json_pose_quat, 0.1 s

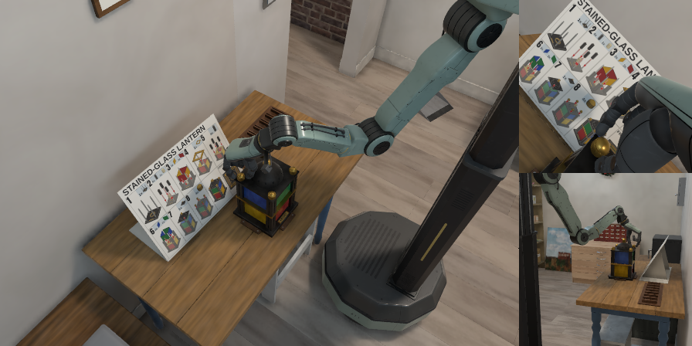R 493 471 221, 0 0 -100, 97 24 0, 13, tips 10 34 148, 29 78 150, 8 54 83, -13 50 76. Base. Camera -16 1113 1285, 34 -51 -79, -82 -57 1
{"arm": {"position": [0.493, 0.471, 0.221], "rotation": [0.002, 0.617, 0.787, -0.002], "gripper": 0.013, "thumb": [0.010, 0.034, 0.148], "index": [0.029, 0.078, 0.150], "middle": [0.008, 0.054, 0.083], "ring": [-0.013, 0.050, 0.076]}, "base": [0.000, 0.000, 0.000]}

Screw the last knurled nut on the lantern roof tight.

{"arm": {"gripper": 0.001, "thumb": [0.001, 0.043, 0.148], "index": [0.038, 0.070, 0.149]}}
